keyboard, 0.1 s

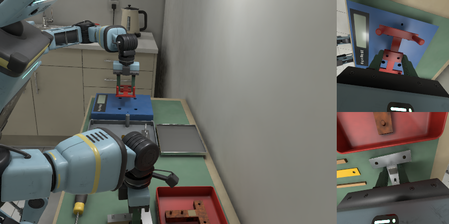R -32 570 537, 0 100 0, 20 0 -98, 25. L -148 476 1190, 1 100 0, 99 -1 12, 50. Base. Camera 1393, 4 43 90, 100 -9 0

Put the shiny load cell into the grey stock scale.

R> r10 x24 L> x10
